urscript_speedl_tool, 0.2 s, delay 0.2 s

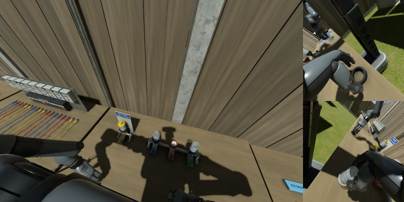R 129 711 14, 0 100 1, -89 0 45, 40, tips 17 19 123, 26 75 124, 6 75 125, -15 70 121. L -369 763 132, -1 100 1, -88 -1 47, 70, tips 17 -3 124, 27 -90 125, 6 -90 125, -16 -90 121. Base. Camera 812, 0 68 73, 100 0 0

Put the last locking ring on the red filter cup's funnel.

speedl(in_tool([-0.203, 0.070, -0.076, 0.00, 0.00, -0.16]), a=5) # right
rq_move(188) # right
set_thumb([0.000, 0.000, 0.000]) # right
set_index([0.000, 0.000, 0.000]) # right
set_middle([0.000, 0.000, 0.000]) # right
set_ring([0.000, 0.000, 0.000]) # right
speedl(in_tool([0.000, 0.000, 0.000, 0.00, 0.00, 0.00]), a=5) # left
rq_move(68) # left
set_thumb([0.000, 0.000, 0.000]) # left
set_index([0.000, 0.000, 0.000]) # left
set_middle([0.000, 0.000, 0.000]) # left
set_ring([0.000, 0.000, 0.000]) # left
set_base([0.000, 0.000, 0.00])
